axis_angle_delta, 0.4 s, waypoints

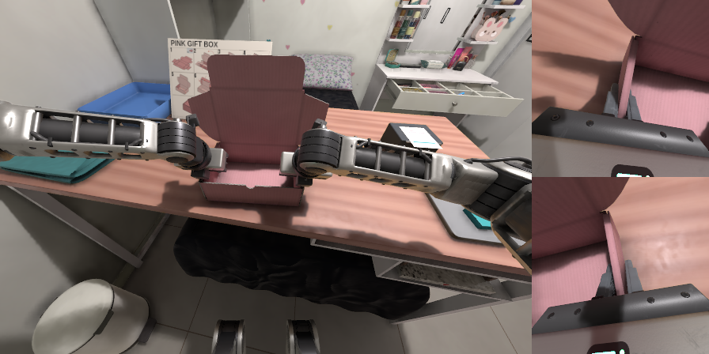R 473 -90 35, 58 -1 -81, -8 -100 -4, 18. L 500 147 29, 56 -4 -83, -8 -100 0, 9. Base. Head 0 46. Camera 120 -1 384, 70 0 -72, 0 -100 0

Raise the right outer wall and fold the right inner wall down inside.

right position: 0.0 0.0 -1.0; rotation: -0.99 0.14 -0.05 2.2
left position: -0.1 0.2 -0.6; rotation: 0.51 0.84 0.21 0.4; gripper: 0.0
base: 0.0 0.0 0.0
